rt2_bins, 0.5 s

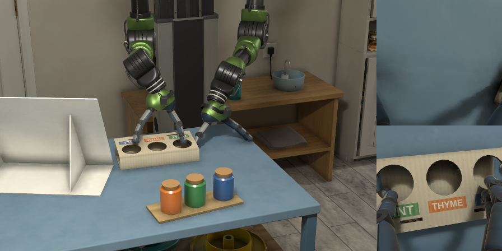R 484 -275 59, 35 -16 -92, -10 -99 13, 126, tips 0 -75 146, 12 74 147, -12 74 147. L 488 -74 -1, 34 7 -94, 15 -99 -1, 126, tips 0 103 127, 12 -103 129, -12 -102 129. Base. Camera 2184 -733 807, -88 29 -37, 31 95 -1

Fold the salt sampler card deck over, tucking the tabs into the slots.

0 128 128 129 124 129 129 0 128 128 128 128 128 128 128 128 128 128 128 128 128 128 128 0 128 128 128 128 128 128 128 128 128 128 128 128
